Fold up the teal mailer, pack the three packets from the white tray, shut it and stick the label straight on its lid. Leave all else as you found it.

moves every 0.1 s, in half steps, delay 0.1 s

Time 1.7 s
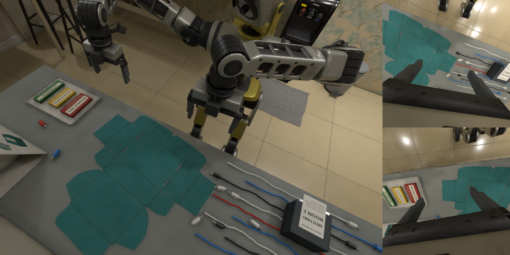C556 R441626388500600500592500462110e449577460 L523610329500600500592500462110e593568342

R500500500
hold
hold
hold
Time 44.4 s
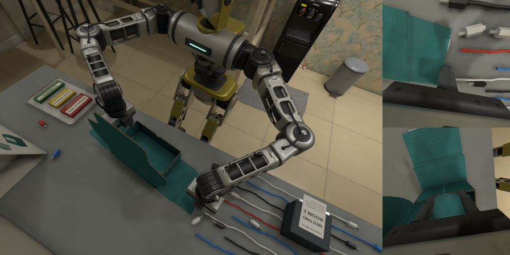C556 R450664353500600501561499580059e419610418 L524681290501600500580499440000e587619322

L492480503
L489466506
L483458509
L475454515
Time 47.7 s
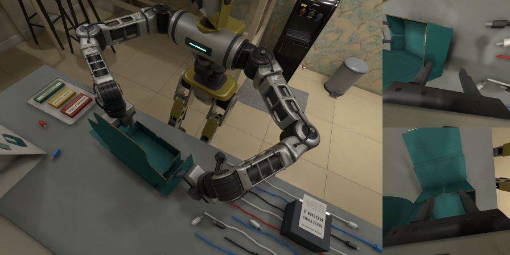C556 R450664353500600500561499579059e419610418 L507658303459585532568552448065e591618323

L429512551507500507500
L434524548
L437524545
L443518542497500497495
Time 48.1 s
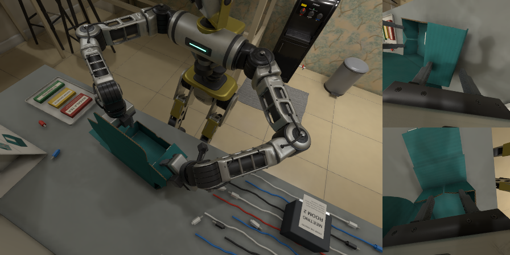C556 R450664353501600500561499579059e419610418 L494660312454582535565558451065e585620322

L461516526490500487500
L483516509483502475496
L494518500478502471500
L494520500477500469500
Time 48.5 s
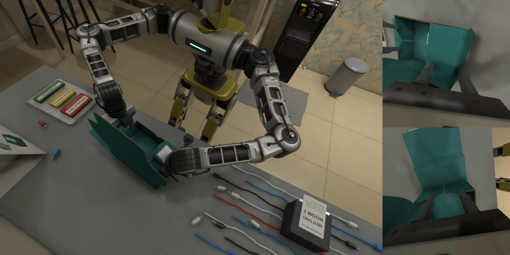C556 R450664353500600501561499579059e419610418 L487663318465590527571544446057e577619320

L496522501475500468500e448474497
L496526501477500466500e445476499
L497530500480500469500e445484502
L499536499478500473500
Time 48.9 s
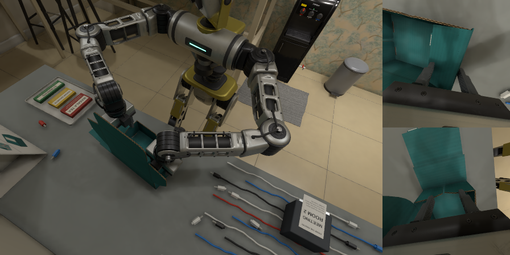C556 R450664353501600500561499579060e419610418 L486666318488599510579516440056e566614320

L499540499473500488500
L497540497469500503500
L500536497471500516500
L500532497473500522500
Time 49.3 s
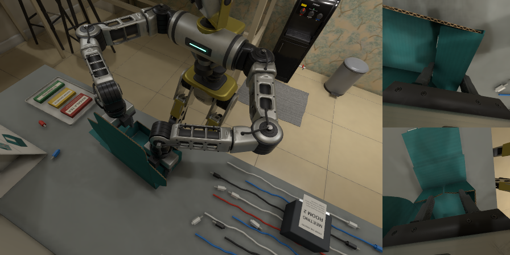C556 R450664353501600501561499579060e419610418 L486673318493599489579499439057e561613320

L506520494472500520500
L511508489471500522483
L515502484471500522500
R496522499 L515500484475500520477
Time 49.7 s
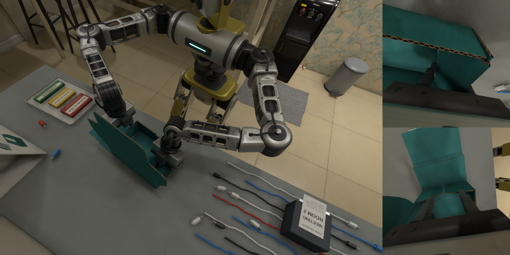C556 R450664353501600501561499580060e419610418 L487677318479593471579499439047e569616320

R494514497 L514500486485498513500
R491508497 L510494487493500507490e523490500
R491502497 L507496487496502504490e517490500
R494500497 L503496491496504504490
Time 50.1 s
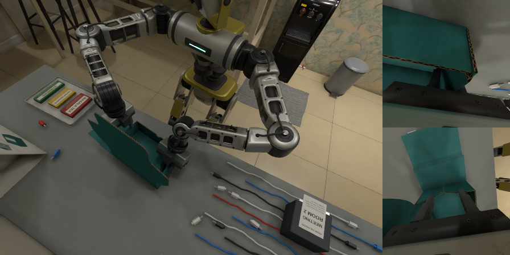C556 R450664353501600501561499580060e419610418 L490677316472588462580500440023e575617320

R497500500 L501498496497502503490
L499500499497502503492
L497508500
L499516501
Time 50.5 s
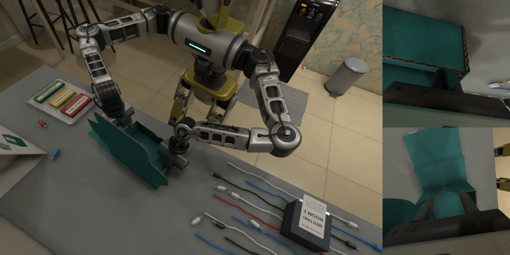C556 R449663352500600500561499579060e419610418 L491677315470587461580500440011e576616320

L500522500
L501532499
L501542499
L501550501
